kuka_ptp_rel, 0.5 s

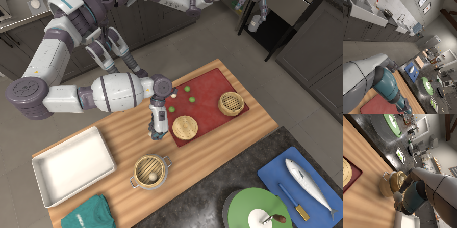R joints 133 54 -113 112 57 -105 79, 686 -385 197, -26 -42 -87, 82 -57 3, 14, tips 22 34 153, 23 82 154, 9 55 79. L joints 66 43 3 110 70 -82 87, 752 321 430, 31 -90 -32, -87 -40 29, 119, tips 21 14 152, 30 -130 154, 6 -130 154. Torso joints 469. Base. Camera 897 -517 996, -23 31 -92, 81 59 0

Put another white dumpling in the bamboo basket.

R: PTP_REL {A1 -1.64, A2 0.23, A3 -0.51, A4 -17.18, A5 1.09, A6 0.55, A7 -2.27}
R: GRIP(0.3)
L: PTP_REL {A1 -0.19, A2 0.00, A3 0.08, A4 0.06, A5 0.01, A6 0.04, A7 -0.03}
